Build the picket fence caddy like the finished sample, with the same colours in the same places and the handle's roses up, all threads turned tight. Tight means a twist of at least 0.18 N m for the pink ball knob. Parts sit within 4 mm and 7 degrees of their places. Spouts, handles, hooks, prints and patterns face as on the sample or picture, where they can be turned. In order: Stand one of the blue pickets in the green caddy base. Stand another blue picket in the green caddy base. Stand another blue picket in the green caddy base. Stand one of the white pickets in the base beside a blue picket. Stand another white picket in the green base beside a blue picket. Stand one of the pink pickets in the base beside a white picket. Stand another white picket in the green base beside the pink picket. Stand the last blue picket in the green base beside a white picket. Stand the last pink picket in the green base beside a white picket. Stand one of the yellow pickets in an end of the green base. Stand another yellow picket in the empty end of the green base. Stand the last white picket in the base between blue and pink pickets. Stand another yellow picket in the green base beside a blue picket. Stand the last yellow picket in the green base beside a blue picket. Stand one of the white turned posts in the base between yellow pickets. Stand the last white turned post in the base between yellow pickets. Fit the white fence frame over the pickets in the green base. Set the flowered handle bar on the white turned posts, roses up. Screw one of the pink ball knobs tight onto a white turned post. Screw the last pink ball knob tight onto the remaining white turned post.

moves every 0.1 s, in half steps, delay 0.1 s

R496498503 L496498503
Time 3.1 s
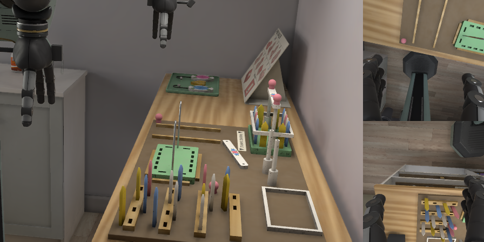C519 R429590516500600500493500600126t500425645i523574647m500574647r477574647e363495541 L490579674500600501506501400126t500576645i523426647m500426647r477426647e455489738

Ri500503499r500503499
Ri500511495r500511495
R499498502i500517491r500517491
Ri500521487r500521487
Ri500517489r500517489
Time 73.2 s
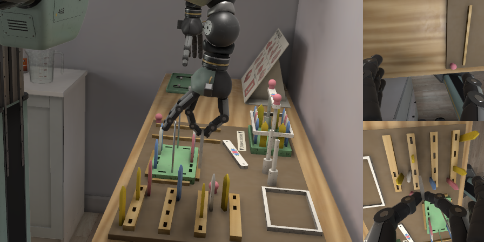C519 R518606544489599500401489507000t500489644i523583643m500507646r477583643e455512533 L514604728500600501475501403126t500576645i523426647m500426647r477426647e463518777

R492500610e524486536
R493498608i500499500r500498501e526488540
R492500610i500499500r500498501
R493506608i500498501
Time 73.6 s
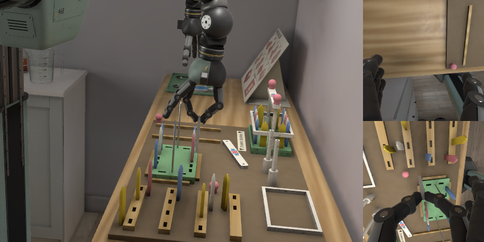C519 R517606568489599500401489508000t500489644i523580644m500507646r477579645e459509539 L514604728500600501475501403126t500576645i523426647m500426647r477426647e463517777

R492526601
R493550592
R495574575
R496584557
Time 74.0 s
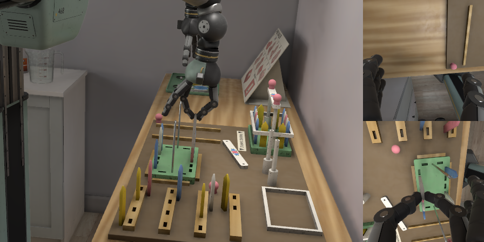C519 R515614590489599500401489507000t500489644i523578645m500507646r477578645e466513548 L514604728500600501475501403126t500576645i523426647m500426647r477426647e463517777

R496570532
R497546510
R496522498
hold
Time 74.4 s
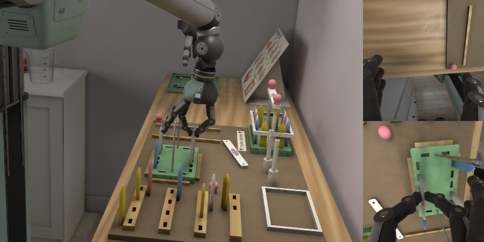C519 R515628596489599501401489508000t500489644i523578645m500507646r477578645e471522553 L515604728500600501475501403126t500576645i523426647m500426647r477426647e463517777

R496498498
hold
hold
R498502499
R501504498
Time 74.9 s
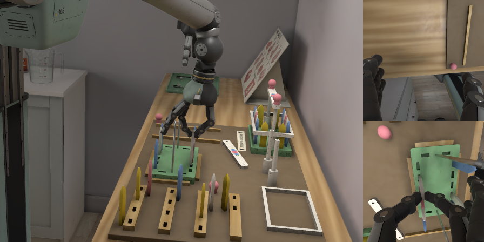C519 R515628596489599501401489507000t500489644i523578645m500507646r477578645e471523553 L514604728500600501475501403126t500576645i523426647m500426647r477426647e463517777

R500506500
R498506499
R496506498
R496506498
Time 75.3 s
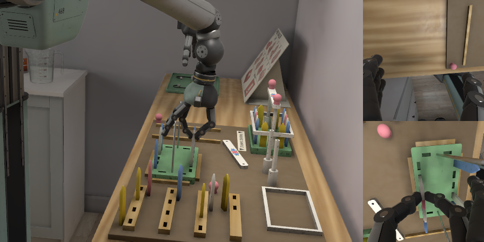C519 R516629596489599501401489507000t500489644i523578645m500507646r477578645e471524554 L514604728500600501475501403126t500576645i523426647m500426647r477426647e463517777

R496508498
R496510498
R496512498498498499500
R498500499500500500500
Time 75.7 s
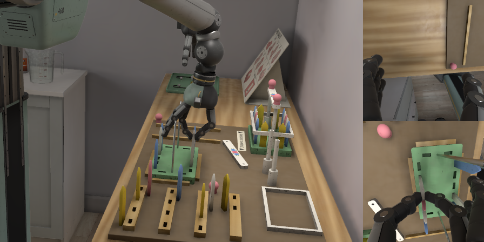C519 R516630596490599501401490508000t500490644i523578645m500507646r477578645e471524554 L514604728500600501475501403126t500576645i523426647m500426647r477426647e463517777

R496498498
hold
hold
hold
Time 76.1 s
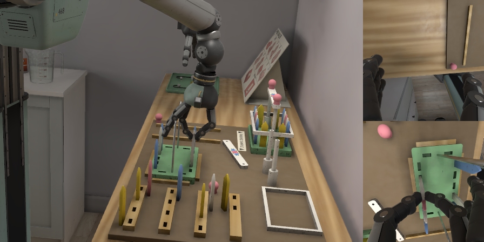C519 R516630596489599501401489508000t500490644i523578645m500507646r477578645e471524554 L515604728500600501475501403126t500576645i523426647m500426647r477426647e463517776

hold
R496498498
R496496498500498500500
hold
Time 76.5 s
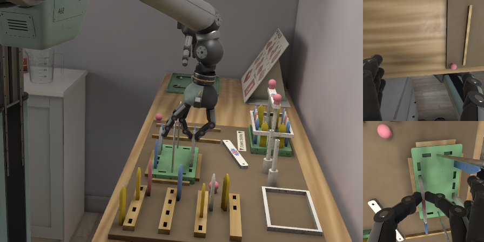C519 R516629596490599501401489508000t500490644i523578645m500507646r477578645e471524553 L514604728500600501475501403126t500576645i523426647m500426647r477426647e463517777

R496496498
hold
hold
hold
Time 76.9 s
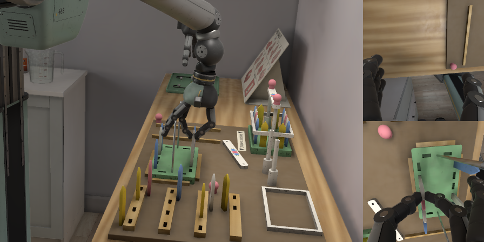C519 R515629596489599501401489507000t500490644i523578645m500507646r477578645e471524553 L514604728500600501475501403126t500576645i523426647m500426647r477426647e463517777

hold
R496498500500502500500
R496500500
R496504498
R498504499
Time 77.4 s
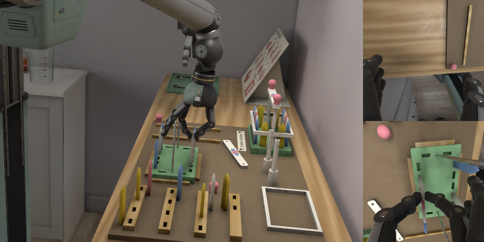C519 R515629596489599501401489508000t500490644i523578645m500507646r477578645e471524553 L514604728500600501475501403126t500576645i523426647m500426647r477426647e463517777

R498504499
R498506499
R498506499
R498506499
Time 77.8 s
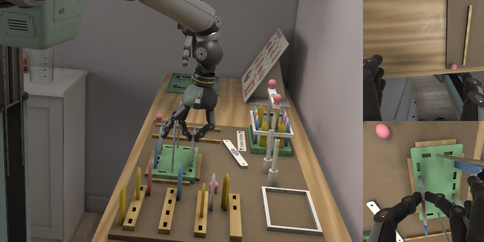C519 R515631596489599501401489508000t500490644i523578645m500507646r477578645e471525554 L514604728500600501475501403126t500576645i523426647m500426647r477426647e463517777

R498504499497500501500
R496504498
R498504499500500500500
R498506499
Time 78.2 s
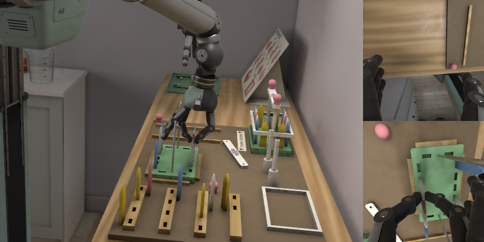C519 R516632596489599499401489508000t500490644i523578645m500507646r477578645e472526555 L514604728500600501475501403126t500576645i523426647m500426647r477426647e463517777

R496506498
hold
hold
hold
Rt500507497m500489495
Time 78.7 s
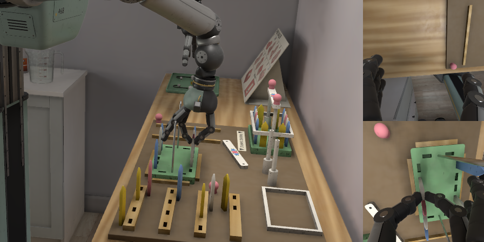C519 R516633596489599500401489508000t500490644i523578645m500507646r477578645e472526555 L514604728500600501475501403126t500576645i523426647m500426647r477426647e463517777

R496500498t500499500m500499500
Rm500501500
Rt500499500
hold
R497496501t500499500m500501500
R497484501t500495500i500502499m500505500r500502499
R496466498t500489500i500513493m500511500r500513493
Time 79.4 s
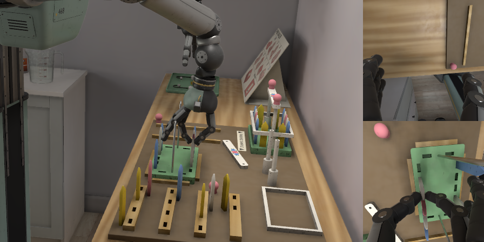C519 R516632596489599500401489508005t500487644i523578645m500510646r477578645e472526555 L514604728500600501475501403126t500576645i523426647m500426647r477426647e463517777

R497436494i500517490r500515491
R496412486498502499500t500494500i500517489r500514492
R491412463493504501500i500512491r500512491e480434491
R482428438490506501500t500500501i500509493m500501500r500510492e475430491
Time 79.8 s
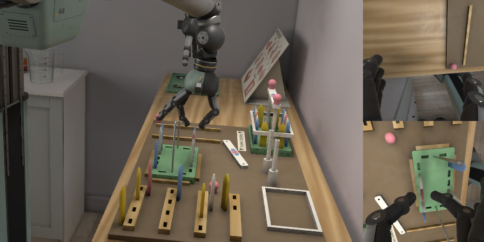C519 R515618594489599499401490509024t500478644i523595636m500520646r477593637e470519552 L514604728500600501475501403126t500576645i523426647m500426647r477426647e463517777

R478456415486510501500i500506495r500507494e476452482
R478488403483512502500r500505496e482482479
R479518402483512502500
R479542406485510503500i500501499
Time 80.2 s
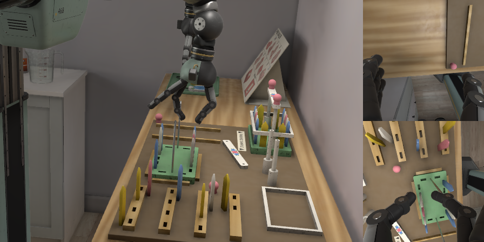C519 R511611575488599489402490517025t500478645i523602630m500521646r477602629e464508548 L514604728500600501475501403126t500576645i523426647m500426647r477426647e463517777

R482560417485508503500
R483568427486508504500
R486556442489506503500
R488538459493504501500
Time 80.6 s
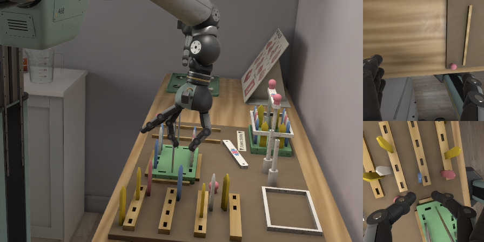C519 R508624558484597480404489524025t500478645i523602629m500521646r477603629e464514543 L514604728500600501475501403126t500576645i523426647m500426647r477426647e463517777

R493518480
hold
hold
R498498499
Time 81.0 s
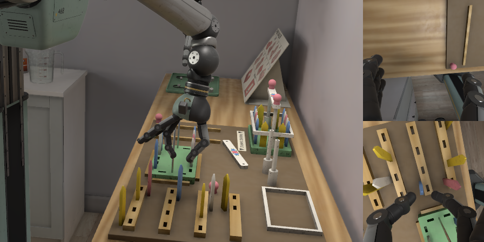C519 R507628554484596478404490526025t500478645i523602629m500521646r477603629e464517542 L514604728500600501475501403126t500576645i523426647m500426647r477426647e463517777

R498502499t500502500m500499500
R497510496500502500500t500505500m500495500
R494520494t500505500
R496526495t500505500m500495500
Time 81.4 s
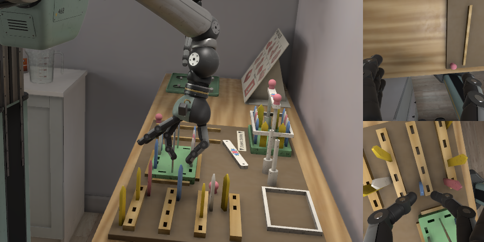C519 R507629554483596478404490527020t500481645i523602629m500518646r477603629e464518542 L514604728500600501475501403126t500576645i523426647m500426647r477426647e463517777

R497526496t500505500m500495500
R496520498t500505500m500495500
R496510498t500505500m500495500
Rt500505500m500495500
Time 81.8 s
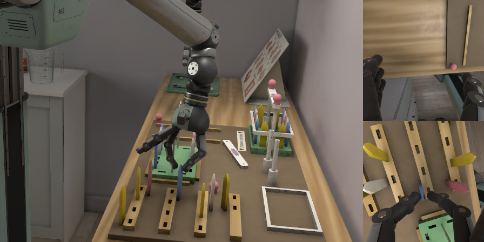C519 R507634554483596478404490527009t500486645i523602629m500513647r477603629e465522543 L514604728500600501475501403126t500576645i523426647m500426647r477426647e463517777

R496500498t500505500m500495500
Rt500505500m500495500
Rt500503498i500499501m500495497
R498500499t500508496i500495504m500486493r500497503
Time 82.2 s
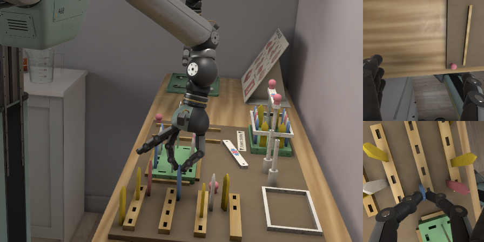C519 R507634554484596478404490527003t500490646i523602629m500510647r477603629e465522542 L514604728500600501475501403126t500576645i523426647m500426647r477426647e463517777

Rt500513493i500494505m500479488r500494505
Rt500514493i500494505m500479489r500492506
R496496500t500514493i500494505m500479489r500494505
R496482500i500494505r500494505
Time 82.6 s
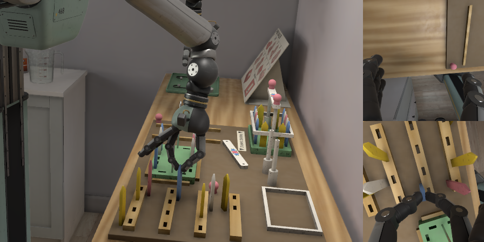C519 R507635554483596478404490527000t500490644i523597634m500509646r477596635e465522543 L514604728500600501475501403126t500576645i523426647m500426647r477426647e463517777

R498462499i500493505r500493505
R499430502i500493504r500494504e493456505
R500406509
R505408537500496500500i500494503r500496502
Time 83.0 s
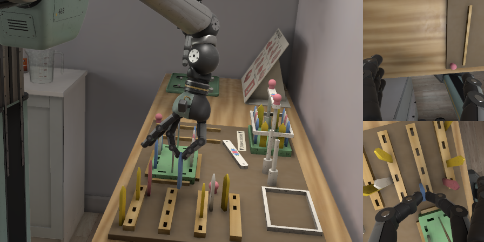C519 R507624554484596478404490526000t500491644i523588640m500509646r477589640e463517542 L514604728500600501475501403126t500576645i523426647m500426647r477426647e463517777

R513428571500490500500i500493504r500495503e514452553
R520460596499486502500e531464581
R523488604499484502500i500494503r500495502e538488585
R523506604500486500500e538508580
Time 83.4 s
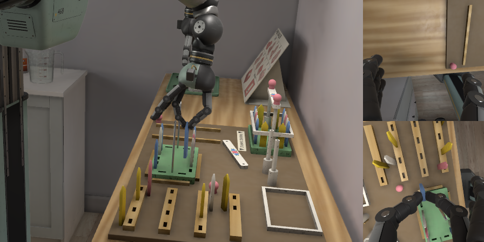C519 R511611570485596476402490519000t500491644i523581644m500509646r477585642e465506552 L514604728500600501475501403126t500576645i523426647m500426647r477426647e463517777

R520518596502486501500e535518577
R511548563500490500500i500498501r500496502
R502574529
R500572509
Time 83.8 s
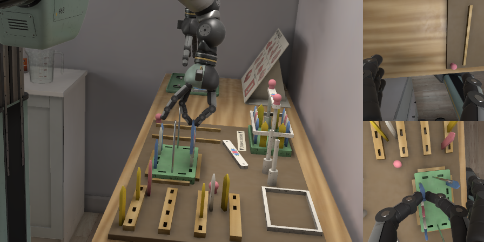C519 R515619587487596474401489511000t500491644i523578645m500509646r477580644e472509567 L514604728500600501475501403126t500576645i523426647m500426647r477426647e463517776

R500548500
R496522498501498498500
hold
R496498498
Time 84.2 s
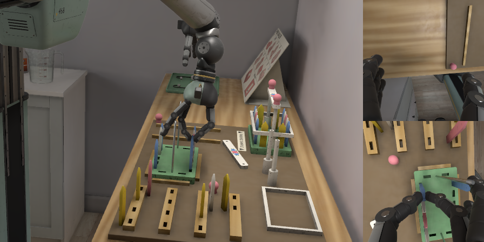C519 R515628588487596475401489510000t500491644i523578645m500509646r477578645e475517568 L515604727500600501475501403126t500576645i523426647m500426647r477426647e463517776

hold
hold
R498502499
R498504499502502501500
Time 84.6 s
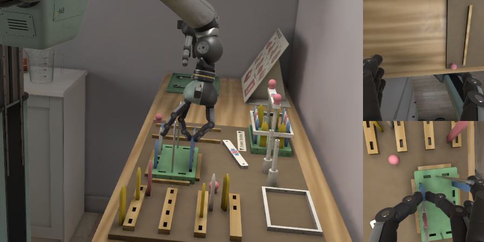C519 R515628588487596475401490510000t500491644i523578645m500509646r477578645e475517568 L514604728500600501475501403126t500576645i523426647m500426647r477426647e463517777

R498506499
R497508496
R496508498
R498508499
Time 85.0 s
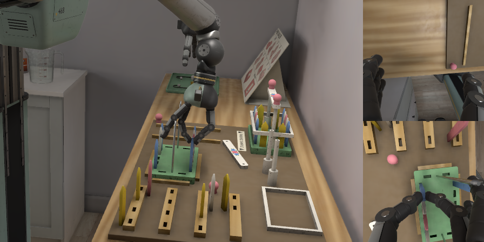C519 R515630588487596475401489511000t500491644i523578645m500509646r477578645e475518568 L514604728500600501475501403126t500576645i523426647m500426647r477426647e463517777

R498506499
R498506499
R498506499499500502500
R498506499
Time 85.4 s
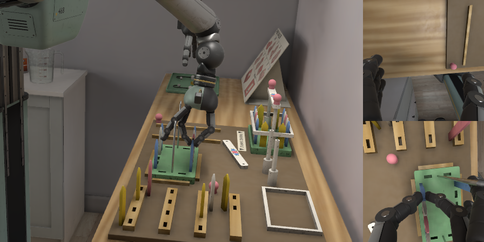C519 R515631588487596475401489511000t500491644i523578645m500509646r477578645e476520569 L514604728500600501475501403126t500576645i523426647m500426647r477426647e463517777

R498504499
R498504499
R496506498
R496506498
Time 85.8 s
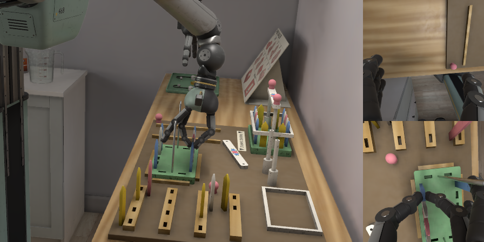C519 R515633588486596475401488511000t500491644i523578645m500509646r477578645e476521570 L514604728500600501475501403126t500576645i523426647m500426647r477426647e463517777

hold
R498504499502500501500
hold
hold
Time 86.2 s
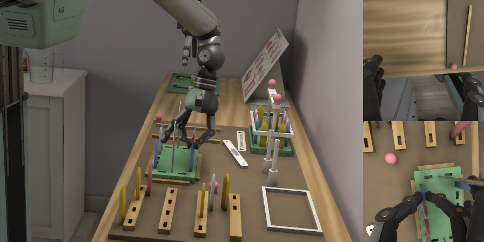C519 R515633588486596475401488511000t500491644i523578645m500509646r477578645e476521570 L514604728500600501475501403126t500576645i523426647m500426647r477426647e463517776

R496502500t500510496m500484493
Rt500503499m500494498
R496500498t500499500m500501500
hold
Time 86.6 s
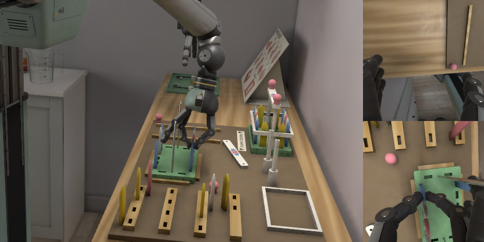C519 R515633588485596475401488511002t500490644i523578645m500509646r477578645e476521570 L514604728500600501475501403126t500576645i523426647m500426647r477426647e463517776

Rt500499500
R496498498t500499500m500500499
R496482498t500497500m500502500
R496462500t500492500i500508496m500507500r500508496
